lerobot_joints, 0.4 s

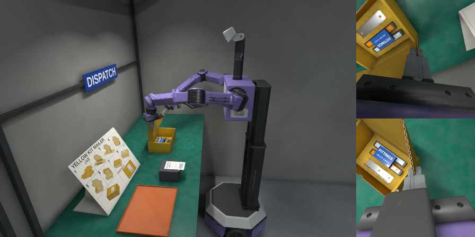R joints 99 44 67 101 -92 -38 30, 605 -88 176, 48 45 -75, 70 -71 2, 2. L joints 110 38 59 78 -47 -79 11, 621 225 201, 13 -10 -99, 70 71 2, 2. Torso joints 795. Base. Camera 241 1463 797, 14 -91 -38, -99 -14 -3
{"right_j1.pos": 98.7, "right_j2.pos": 43.7, "right_j3.pos": 67.0, "right_j4.pos": 100.6, "right_j5.pos": -92.0, "right_j6.pos": -37.6, "right_j7.pos": 29.7, "right_grip.pos": 2, "left_j1.pos": 109.5, "left_j2.pos": 37.5, "left_j3.pos": 59.3, "left_j4.pos": 77.6, "left_j5.pos": -47.5, "left_j6.pos": -79.0, "left_j7.pos": 11.0, "left_grip.pos": 2, "t1.pos": 795.0, "forward.pos": 0.0, "left.pos": 0.0, "turn_left.pos": 0.0}

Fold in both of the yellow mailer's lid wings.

{"right_j1.pos": 99.1, "right_j2.pos": 38.6, "right_j3.pos": 66.8, "right_j4.pos": 107.6, "right_j5.pos": -114.4, "right_j6.pos": -52.9, "right_j7.pos": 77.7, "right_grip.pos": 0, "left_j1.pos": 114.2, "left_j2.pos": 36.8, "left_j3.pos": 54.1, "left_j4.pos": 83.9, "left_j5.pos": -50.5, "left_j6.pos": -73.8, "left_j7.pos": 33.8, "left_grip.pos": 0, "t1.pos": 794.6, "forward.pos": 0.0, "left.pos": 0.0, "turn_left.pos": 0.0}
